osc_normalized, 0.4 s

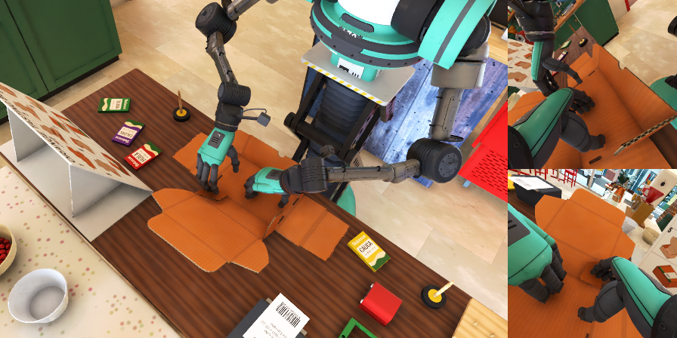R 472 -74 927, -1 23 -97, 100 2 0, 71, tips 15 4 124, 21 90 126, 4 90 125, -13 90 121, -28 91 108. L 428 41 908, 1 2 -100, -3 100 2, 59, tips 15 -10 124, 21 -85 126, 4 -83 125, -12 -84 121, -28 -86 109. Base. Camera 913 310 1750, -50 -34 -80, -63 78 6

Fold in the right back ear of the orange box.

[-0.196, -0.339, -0.024, 0.277, 0.005, -0.001, -0.06, 0.000, 0.067, 0.000, 0.000, -0.047, 0.001, 0.000, -0.066, 0.000, 0.000, -0.070, 0.000, 0.001, -0.067, 0.006, 0.000, 0.000, 0.000, 0.000, 0.000, 0.000, -0.35, 0.000, 0.000, 0.000, -0.001, 0.018, -0.006, 0.008, -0.002, -0.004, 0.000, 0.000, 0.000, 0.000, 0.000, 0.000, 0.000, 0.000, 0.000]
